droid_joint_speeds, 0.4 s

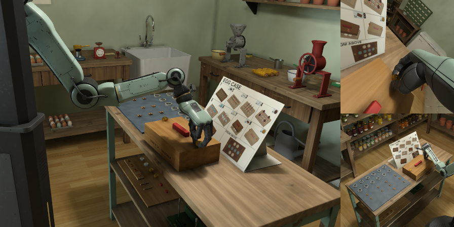R joints 75 24 81 -30 -83 53, 156 -630 106, 1 0 -100, -65 -76 0, 17, tips 21 38 148, 30 74 150, 7 74 149, -13 52 68. Torso joints 785. Base. Camera -1001 -585 674, 93 6 -37, 8 -100 4

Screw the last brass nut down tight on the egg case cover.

[-0.12, 0.42, -0.72, -0.30, -0.57, 1.35, 0.98, -0.003, 0.002, 0.000, 0.000, 0.000, 0.000, 0.000, 0.000, 0.000, 0.000, 0.000, 0.000, 0.000, 0.000, 0.000, 0.000]
